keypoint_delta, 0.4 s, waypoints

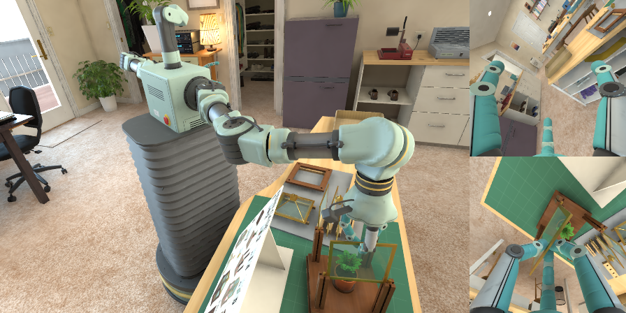R 234 464 371, 4 100 -4, 19 3 98, 0, tips 0 -9 147, 6 5 146, -6 5 146. L -139 406 1539, 95 13 -29, -31 36 -88, 142, tips 0 82 147, 71 -41 147, -71 -41 147. Base. Camera 740, -4 52 85, 100 7 0

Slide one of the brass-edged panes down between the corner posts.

R509569499493501504491501495t502516490i489489492m511491492 L500500500501500500501500500 B500500500
